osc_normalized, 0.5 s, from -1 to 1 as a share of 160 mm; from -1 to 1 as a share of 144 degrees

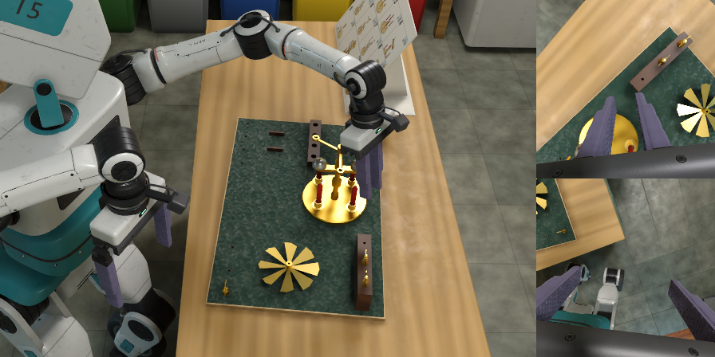R 398 -187 1197, 0 0 -100, 0 -100 0, 128. L 625 299 1052, 21 -8 -97, -21 -98 4, 29. Base. Camera 888 -716 2137, -31 62 -72, 88 47 2

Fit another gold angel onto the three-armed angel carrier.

[0.000, 0.000, 0.000, 0.000, 0.000, 0.000, -1.00, 0.253, -0.562, -0.323, -0.010, -0.045, -0.234, 0.55, 0.000, 0.000, 0.000]
